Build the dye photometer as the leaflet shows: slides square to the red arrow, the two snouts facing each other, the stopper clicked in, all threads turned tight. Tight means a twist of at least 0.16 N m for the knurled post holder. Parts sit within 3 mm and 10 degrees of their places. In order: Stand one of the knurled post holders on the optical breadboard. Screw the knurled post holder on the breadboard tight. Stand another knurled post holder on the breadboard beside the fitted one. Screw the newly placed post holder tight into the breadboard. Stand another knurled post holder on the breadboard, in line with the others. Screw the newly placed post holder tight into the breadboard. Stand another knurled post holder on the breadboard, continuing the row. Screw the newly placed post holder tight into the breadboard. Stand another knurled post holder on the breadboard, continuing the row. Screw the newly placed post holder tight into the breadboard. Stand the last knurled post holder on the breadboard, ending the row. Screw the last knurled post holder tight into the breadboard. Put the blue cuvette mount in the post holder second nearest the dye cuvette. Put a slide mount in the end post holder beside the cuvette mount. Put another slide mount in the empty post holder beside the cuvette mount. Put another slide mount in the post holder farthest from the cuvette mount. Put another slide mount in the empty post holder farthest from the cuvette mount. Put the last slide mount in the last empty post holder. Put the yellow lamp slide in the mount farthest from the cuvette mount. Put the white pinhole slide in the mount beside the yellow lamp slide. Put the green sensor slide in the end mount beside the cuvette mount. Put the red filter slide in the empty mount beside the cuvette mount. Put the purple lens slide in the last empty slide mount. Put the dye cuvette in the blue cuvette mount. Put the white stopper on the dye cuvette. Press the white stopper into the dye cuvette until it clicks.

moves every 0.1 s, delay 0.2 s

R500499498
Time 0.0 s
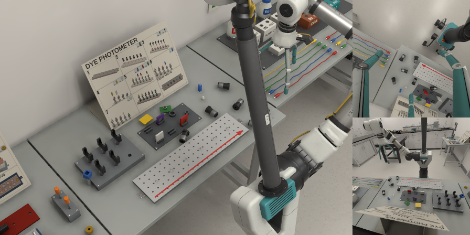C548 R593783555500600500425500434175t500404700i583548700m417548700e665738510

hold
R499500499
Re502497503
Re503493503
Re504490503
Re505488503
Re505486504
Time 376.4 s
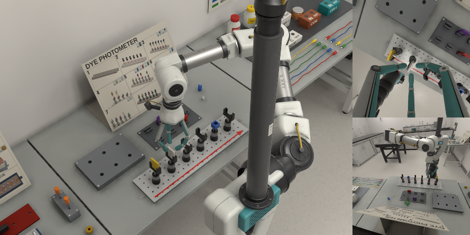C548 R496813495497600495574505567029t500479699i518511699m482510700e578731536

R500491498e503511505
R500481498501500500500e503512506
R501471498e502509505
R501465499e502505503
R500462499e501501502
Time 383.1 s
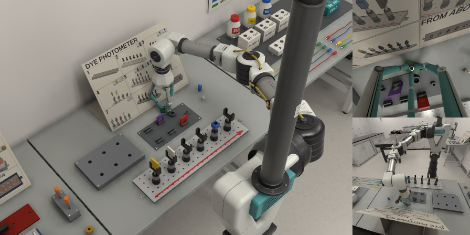C548 R488847573503600496600497492018t500486700i513507699m485509700e564757533

Rt500504498i496497498m506497498
R500499498t500508497i491494496m511493496
Rt500511496i487492494m515491495
Rt500508497i489493496m511493496
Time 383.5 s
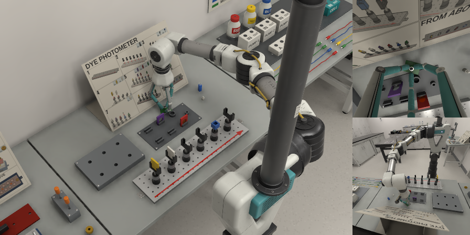C548 R488847573503600496600497492016t500488699i511507699m485509699e564757533

Rt500506498i492492497m503498499
Rm503499499
Rm504499499
Ri493491496
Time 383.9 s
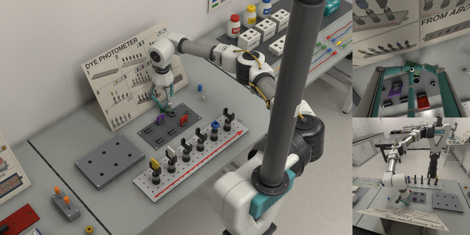C548 R488847573503600496600497492010t500490699i510507699m491505698e564757533

hold
Ri492491496m505498498
Rt500507498
hold
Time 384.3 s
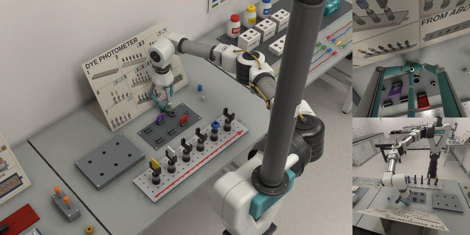C548 R488847573503600496600497492010t500490699i511507699m491506698e564757533

Ri491491496
R500495498
R500488498t500508497i491490495m506497498
R501474498500499500500i490490495
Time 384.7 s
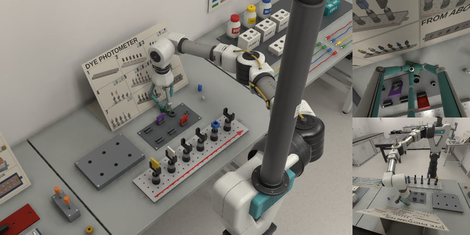C548 R488847573503600496600497492009t500490699i511506699m491505697e564757533

R502458497500496500500
R509454490500485501500m506497498
R519461479500467501500t500509497i489490495e533480509
R529476469499451502500m507497498e546487508
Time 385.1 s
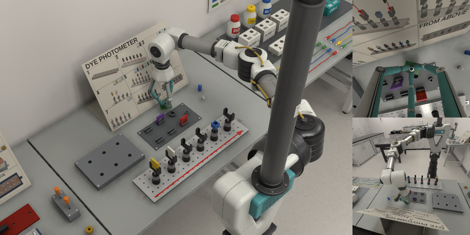C548 R489837572502600497600498496009t500490699i511506699m491505697e567753534

R534487463499441502500i489489495e550492506
R536494461499437502500e549495504
R536497460499436502500
R536498460499436502500
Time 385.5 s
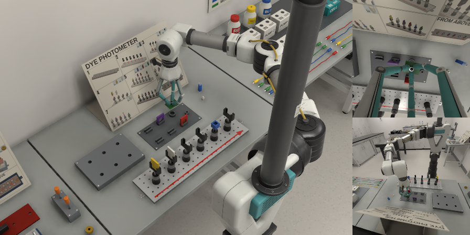C548 R498831563502600498586499551009t500490699i511506699m492505698e582749537

R536499460499436502500
R537499461499435501500
R537499461500435501500
R536502461500437501500i488489494m506496497
